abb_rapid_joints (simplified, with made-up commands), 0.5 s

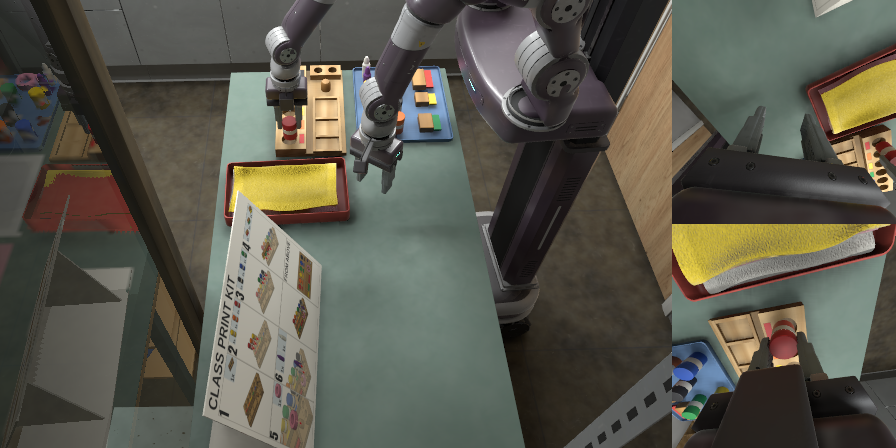R joints -16 60 17 61 0 40 -70, 547 -47 93, 0 1 -100, 100 -7 0, 36. L joints 6 15 41 103 0 21 -135, 379 222 170, -1 0 -100, 78 -63 -1, 50. Torso joints 798. Base. Camera 539 1010 1120, -6 -58 -81, -99 10 0
T_ROB_R: MoveAbsJ [-16.1,60.4,17.4,61.3,0.5,40.4,-70.3], v10, fine, tool0;
T_ROB_R: g_MoveTo 35.9;
T_ROB_L: MoveAbsJ [5.9,14.7,41.1,103.3,-0.4,21.3,-134.7], v10, fine, tool0;
T_ROB_L: g_MoveTo 50.5;
Set_torso [797.7];
Set_base [0.0,0.0,0.0];

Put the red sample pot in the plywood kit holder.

T_ROB_R: MoveAbsJ [-15.7,62.0,17.0,60.0,0.5,40.5,-70.7], v20, fine, tool0;
T_ROB_R: g_MoveTo 31.1;
Set_base [0.1,0.1,0.0];
